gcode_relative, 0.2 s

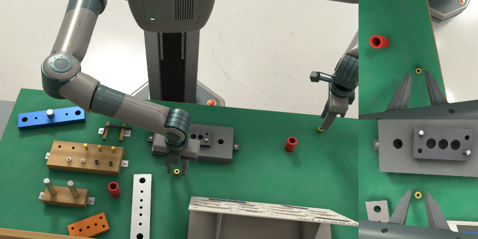R 624 8 879, 0 0 -100, 23 97 0, 34. L 475 499 917, -1 0 -100, -97 22 1, 34. Base. Camera 1268 0 2117, -56 1 -83, 2 100 0

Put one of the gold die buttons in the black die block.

T1 G91 G1 X0.1 Y-0.1 Z-1.7 A0.0 B-0.2 C0.0 S34.4
